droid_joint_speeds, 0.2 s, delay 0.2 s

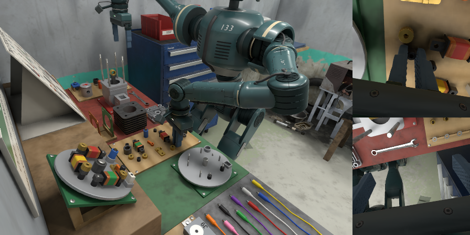R joints -15 120 28 117 -59 86 -142, 356 -322 259, 0 0 -100, 0 -100 0, 110. L joints 87 40 -105 113 -99 75 -113, 393 141 15, 0 0 -100, -14 -99 0, 12. Torso joints 356. Base. Camera 805 614 525, -54 -64 -54, -78 62 5

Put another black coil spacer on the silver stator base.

[0.00, 0.00, 0.00, 0.00, 0.00, 0.00, 0.00, 0.00, 0.30, 0.26, 0.21, 0.11, 0.37, 0.29, -0.22, 1.00, 0.000, 0.000, 0.000, 0.00]
